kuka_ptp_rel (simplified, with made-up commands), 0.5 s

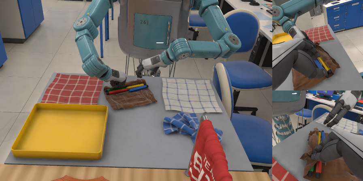R joints 74 16 -68 46 104 -102 -66, 469 -131 42, -49 -17 -86, -29 96 -3, 0, tips 13 38 125, 18 49 125, 4 48 126. L joints 64 29 -64 97 91 -65 -4, 423 4 90, -41 -19 -89, -39 92 -2, 42, tips 15 -19 124, 21 -75 125, 4 -75 125. Torso joints 269. Base. Camera 1446 62 685, -82 -8 -56, -13 99 5

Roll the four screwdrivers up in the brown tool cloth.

R: PTP_REL {A1 0.02, A2 0.08, A3 0.02, A4 0.15, A5 0.03, A6 -0.01, A7 0.09}
L: PTP_REL {A1 1.76, A2 0.51, A3 -2.54, A4 5.86, A5 -5.40, A6 0.06, A7 6.73}
L: GRIP(70.5)
L: SET_thumb({thumb_x -0.4, thumb_y 15.6, thumb_z 0.2})
L: SET_index({index_x 0.0, index_y -16.1, index_z 0.1})
L: SET_middle({middle_x -0.1, middle_y -16.6, middle_z 0.3})
